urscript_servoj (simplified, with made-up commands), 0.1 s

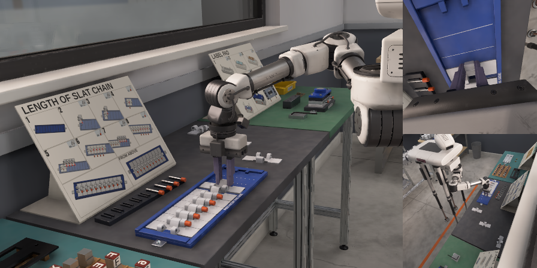R joints 67 107 -93 128 -79 77 149, 622 -18 26, 1 0 -100, -100 -1 -1, 20. Torso joints 618. Base. Camera 102 991 477, 48 -83 -28, -87 -49 -5
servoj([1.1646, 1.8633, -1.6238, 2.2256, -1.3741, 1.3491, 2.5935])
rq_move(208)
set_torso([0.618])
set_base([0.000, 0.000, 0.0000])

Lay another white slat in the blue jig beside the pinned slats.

servoj([1.1540, 1.8637, -1.6247, 2.2254, -1.3713, 1.3490, 2.6014])
rq_move(233)
set_base([0.000, 0.000, 0.0001])
